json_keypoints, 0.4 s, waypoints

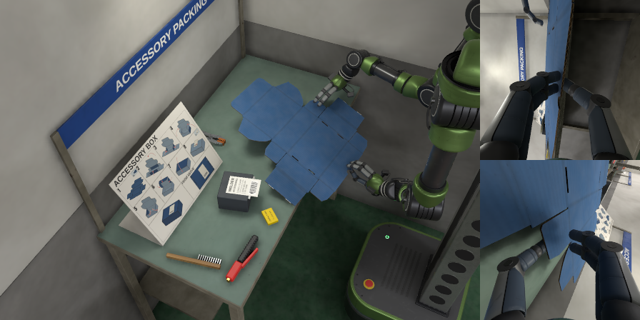R 582 -219 879, 39 81 -44, -18 53 83, 28, tips 0 -23 145, 12 22 147, -12 22 147. L 361 -35 779, 96 -25 16, 17 2 -99, 0, tips 0 8 145, 12 -6 145, -12 -7 147. Base. Camera 114 1199 2259, 34 -55 -76, -88 -47 -5
{"right": {"points": [534.5, -315.7, 931.7, 586.0, -231.4, 859.6, 577.2, -205.7, 899.3], "thumb": [0.0, -23.1, 145.4], "index": [11.5, 22.1, 146.8], "middle": [-11.5, 22.1, 146.8]}, "left": {"points": [246.5, -5.6, 759.9, 363.0, -34.9, 768.8, 359.7, -35.2, 788.5], "thumb": [0.0, 7.8, 144.9], "index": [11.5, -6.2, 145.1], "middle": [-11.5, -7.3, 147.0]}, "base": [0.0, 0.0, 0.000]}

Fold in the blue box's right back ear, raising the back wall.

{"right": {"points": [524.8, -308.1, 948.1, 579.7, -226.0, 877.3, 572.4, -203.9, 907.5], "thumb": [0.0, -21.8, 145.5], "index": [11.5, 12.5, 146.9], "middle": [-11.5, 12.5, 146.9]}, "left": {"points": [246.6, -5.8, 760.2, 363.2, -34.8, 768.5, 359.9, -35.2, 788.6], "thumb": [0.0, -13.5, 132.8], "index": [11.5, 7.8, 139.1], "middle": [-11.5, 12.9, 136.1]}}
